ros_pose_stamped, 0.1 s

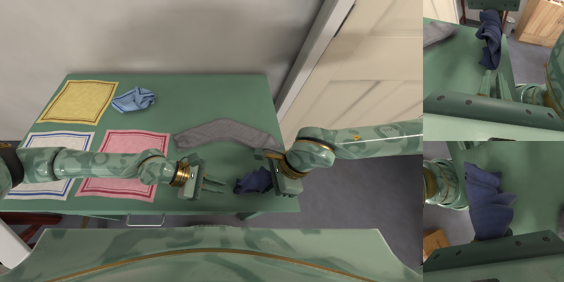R 277 -166 805, -16 23 -96, 98 -4 -18, 17. L 278 -29 812, -12 -86 -50, -99 13 1, 13. Base. Head 0 60. Camera 155 0 1302, 50 0 -87, 0 -100 0
right_pose: {position: {x: 0.2774, y: -0.1658, z: 0.8049}, orientation: {x: -0.722, y: -0.678, z: -0.019, w: 0.140}}
right_gripper: {position: 0.0172}
left_pose: {position: {x: 0.2779, y: -0.0290, z: 0.8117}, orientation: {x: 0.574, y: -0.649, z: 0.326, w: 0.379}}
left_gripper: {position: 0.0126}
base: {forward: 0.0000, left: 0.0000, turn_left: 0.000}
head: {pan: 0.001, tilt: 1.047}

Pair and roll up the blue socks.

right_pose: {position: {x: 0.2776, y: -0.1653, z: 0.8053}, orientation: {x: -0.721, y: -0.678, z: -0.019, w: 0.140}}
right_gripper: {position: 0.0102}
left_pose: {position: {x: 0.2773, y: -0.0315, z: 0.8098}, orientation: {x: 0.574, y: -0.649, z: 0.326, w: 0.379}}
base: {forward: 0.0001, left: 0.0000, turn_left: 0.000}
